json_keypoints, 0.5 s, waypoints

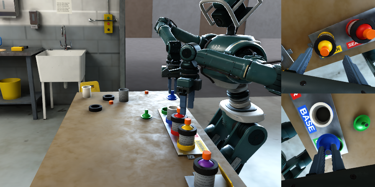R 323 79 139, -1 0 -100, 99 -11 -1, 15. L 330 378 161, -1 1 -100, -57 -82 0, 69. Base. Camera 577 1263 490, -8 -95 -29, -100 8 1
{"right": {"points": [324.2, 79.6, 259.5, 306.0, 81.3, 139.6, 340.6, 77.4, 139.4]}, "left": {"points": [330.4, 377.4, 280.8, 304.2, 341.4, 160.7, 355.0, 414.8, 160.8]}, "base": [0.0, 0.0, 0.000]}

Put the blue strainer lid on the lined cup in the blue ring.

{"right": {"points": [330.0, 148.3, 260.2, 314.5, 150.4, 140.2, 344.4, 147.1, 140.1]}, "left": {"points": [331.0, 404.3, 277.6, 304.9, 368.8, 157.4, 355.7, 442.1, 157.8]}}
